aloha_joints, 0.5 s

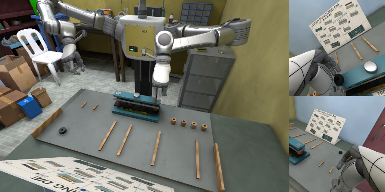R joints 108 86 -105 119 -91 34 -124, 552 -192 152, 0 34 -94, 98 17 6, 16, tips 16 28 122, 17 74 124, 7 47 80, -11 44 71. L joints 88 74 -82 131 60 -78 93, 610 229 131, -1 1 -100, -98 -18 1, 38, tips 14 -24 134, 25 -78 135, 7 -78 135, -11 -43 67. Torso joints 619. Base. Camera 1085 298 517, -75 -20 -63, -27 96 2
[1.528, 1.283, -1.439, 2.289, 1.041, -1.361, 1.616, 0.37, 0.014, -0.024, 0.134, 0.025, -0.078, 0.135, 0.007, -0.078, 0.135, -0.011, -0.043, 0.067, 1.877, 1.501, -1.829, 2.070, -1.596, 0.585, -2.166, 0.16, 0.016, 0.028, 0.122, 0.017, 0.074, 0.124, 0.007, 0.047, 0.080, -0.011, 0.044, 0.071, 0.619, 0.000, 0.000, 0.000]

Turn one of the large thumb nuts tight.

[1.519, 1.282, -1.438, 2.266, 1.028, -1.356, 1.622, 0.36, 0.014, -0.024, 0.134, 0.025, -0.077, 0.135, 0.007, -0.077, 0.135, -0.011, -0.043, 0.070, 1.877, 1.501, -1.828, 2.070, -1.597, 0.585, -2.165, 0.16, 0.016, 0.028, 0.122, 0.017, 0.074, 0.124, 0.007, 0.047, 0.080, -0.011, 0.044, 0.071, 0.619, 0.000, 0.000, 0.000]
